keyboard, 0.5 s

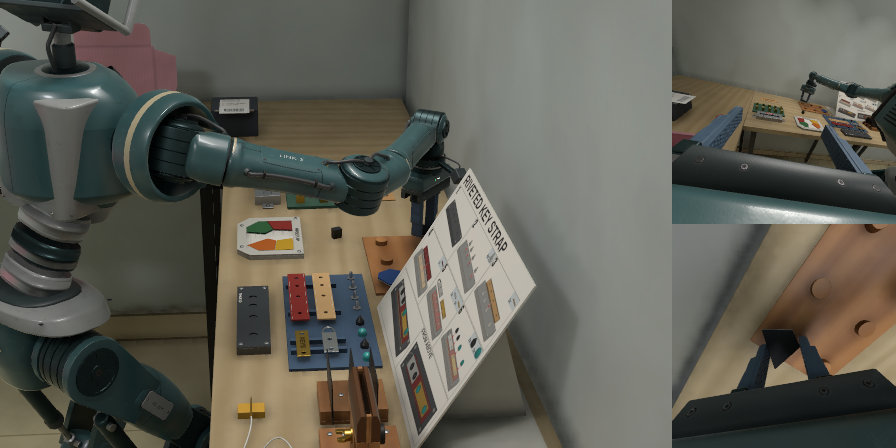R 180 839 1837, -1 100 0, -58 -1 -82, 42. L -583 619 2103, 100 7 -6, -6 -3 -100, 110. Base. Camera 882, 0 41 91, 100 -1 0

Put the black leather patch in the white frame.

R> a1 r12 w1 x5
